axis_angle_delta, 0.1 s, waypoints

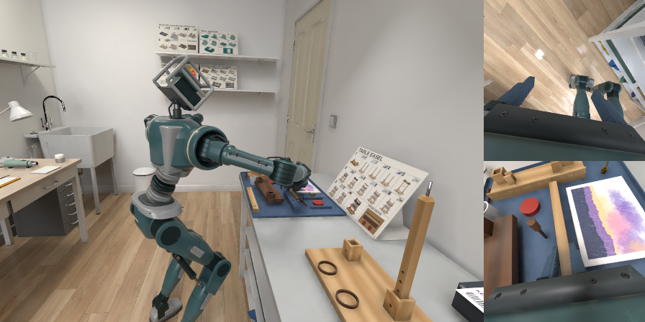R 521 -289 21, 39 59 -71, 84 -55 0, 20. L 330 332 135, 0 0 -100, 0 -100 0, 110. Base. Camera -469 -1020 514, 63 72 -28, 76 -65 3

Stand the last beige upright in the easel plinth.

right position: 0.0 0.0 1.0; rotation: -0.03 -1.00 -0.05 0.5; gripper: 0.0
left position: 0.1 -0.1 -0.1
base: 0.0 0.0 0.0
